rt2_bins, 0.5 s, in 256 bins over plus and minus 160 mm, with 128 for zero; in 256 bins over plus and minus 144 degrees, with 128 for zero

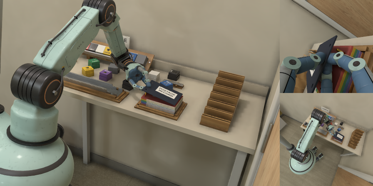R 424 -51 77, -25 -96 -14, -4 15 -99, 0, tips 0 -9 146, 5 3 145, -5 4 145. Base. Camera -449 -803 698, 64 59 -49, 70 -71 7

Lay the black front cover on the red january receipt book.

0 123 142 121 128 128 128 198 128 128 128 128 128 128 128 128 128 128 128 128
